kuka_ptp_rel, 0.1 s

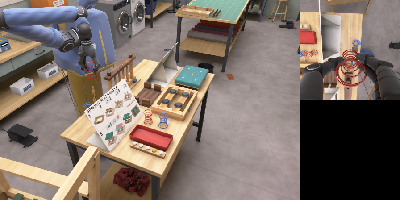R joints 152 53 -122 131 -84 38 -37, 522 -317 1236, 0 0 -100, -96 -29 0, 40, tips 0 -32 177, 15 27 177, -15 34 178. Torso joints 677. Base. Camera 1756 -1041 1992, -56 58 -58, 72 70 0

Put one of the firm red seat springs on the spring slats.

PTP_REL {A1 0.01, A2 0.08, A3 -0.05, A4 -0.02, A5 -0.03, A6 -0.03, A7 -0.10}
GRIP(25.1)
SET_base({forward -11.2, left 26.0, turn_left -0.39})
